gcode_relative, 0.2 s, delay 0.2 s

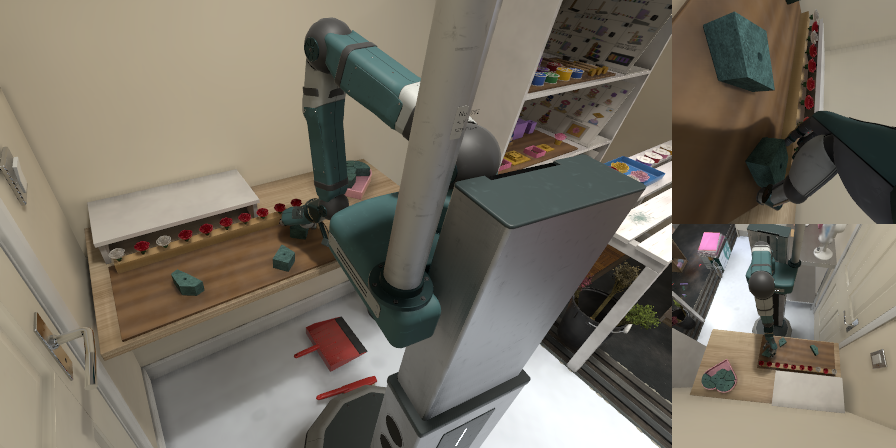R 492 125 44, 53 -33 -78, 52 85 0, 48, tips 15 3 124, 15 90 126, 6 43 74. Base. Camera -331 417 734, 70 -36 -61, -41 -91 6

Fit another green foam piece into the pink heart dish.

G91 G1 X0.6 Y0.0 Z10.5 A2.0 B2.6 C-2.4 S48.0
